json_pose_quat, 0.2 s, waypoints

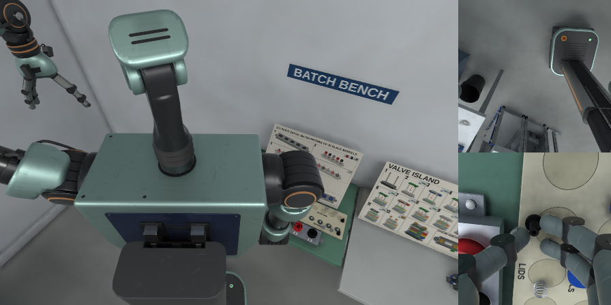R 415 -234 832, 0 0 -100, 95 -31 0, 8, tips 0 -13 145, 12 13 146, -12 12 146. L 339 392 1446, 0 0 -100, 0 -100 0, 126, tips 0 75 145, 12 -74 147, -12 -74 147. Base. Camera -235 -92 1882, 66 0 -75, 0 -100 1
{"right": {"position": [0.415, -0.234, 0.832], "rotation": [0.001, -0.808, -0.589, -0.002], "gripper": 0.008, "thumb": [0.000, -0.013, 0.145], "index": [0.012, 0.013, 0.146], "middle": [-0.012, 0.012, 0.146]}, "left": {"position": [0.339, 0.392, 1.446], "rotation": [0.001, 1.000, 0.000, -0.001], "gripper": 0.126, "thumb": [0.000, 0.075, 0.145], "index": [0.012, -0.074, 0.147], "middle": [-0.012, -0.074, 0.147]}, "base": [0.000, 0.000, 0.000]}

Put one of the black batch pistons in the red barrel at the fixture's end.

{"right": {"rotation": [-0.003, -0.808, -0.589, -0.001], "gripper": 0.000, "thumb": [0.000, -0.008, 0.145], "index": [0.012, 0.008, 0.146], "middle": [-0.012, 0.008, 0.146]}, "left": {"rotation": [0.001, 1.000, 0.000, 0.000]}}
